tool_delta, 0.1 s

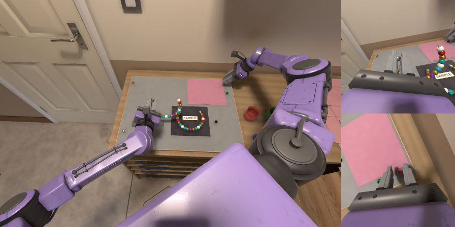R 314 654 633, -48 86 15, 30 0 95, 30. L -77 543 402, 13 15 98, 93 32 -17, 13. Base. Head -32 58. Camera 1504, 0 85 53, 100 0 0

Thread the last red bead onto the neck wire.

R495500508500500500500 L500500500500500500487
